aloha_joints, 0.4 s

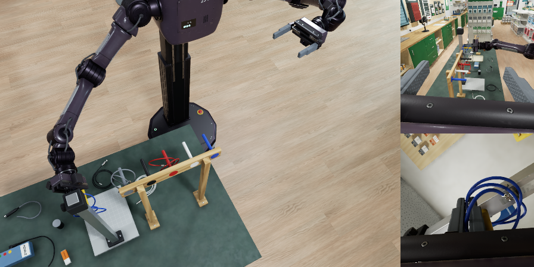R joints 19 52 12 51 -28 23 -24, 649 -667 1211, 100 -1 0, 1 50 -86, 5. L joints 53 67 -24 103 -48 50 -112, 502 164 1473, 14 -99 -7, -98 -13 -12, 110. Torso joints 916. Base. Camera 1031 -470 2174, -42 26 -87, 44 89 5
[0.923, 1.163, -0.415, 1.805, -0.835, 0.873, -1.961, 1.00, 0.327, 0.913, 0.207, 0.892, -0.491, 0.405, -0.413, 0.04, 0.916, 0.000, 0.000, 0.000]

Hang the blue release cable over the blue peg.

[0.918, 1.166, -0.411, 1.809, -0.832, 0.873, -1.959, 1.00, 0.089, 0.883, 0.427, 1.120, -0.519, 0.332, -0.363, 0.05, 0.916, 0.000, 0.000, 0.000]
